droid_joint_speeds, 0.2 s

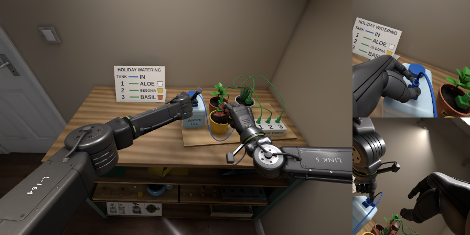R joints 86 69 -115 133 -39 -63 107, 530 -213 250, 85 4 -53, 51 19 84, 14, tips 13 21 104, 13 58 106, 5 37 62, -8 34 55, -18 33 50. L joints 74 -4 -89 50 19 -41 136, 714 -138 169, 42 -69 -59, -86 -51 -1, 5, tips 14 -27 104, 14 -53 105, 5 -37 53, -8 -36 47, -18 -35 43. Torso joints 798. Base. Head -5 43. Camera 137 -9 613, 73 -6 -68, -8 -100 0

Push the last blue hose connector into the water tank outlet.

[0.00, 0.00, 0.00, 0.00, 0.00, 0.00, 0.00, 0.82, 0.000, 0.000, 0.000, 0.000, 0.000, 0.000, 0.000, 0.000, 0.000, 0.000, 0.000, 0.000, 0.000, 0.000, 0.000, 0.00, 0.01, 0.00, 0.02, 0.00, -0.01, 0.00, 0.91, 0.000, 0.008, 0.000, 0.001, -0.005, 0.000, 0.000, 0.003, 0.008, 0.000, 0.000, 0.000, 0.000, 0.000, 0.000, 0.000, 0.000, 0.000, 0.00, 0.00, 0.00]
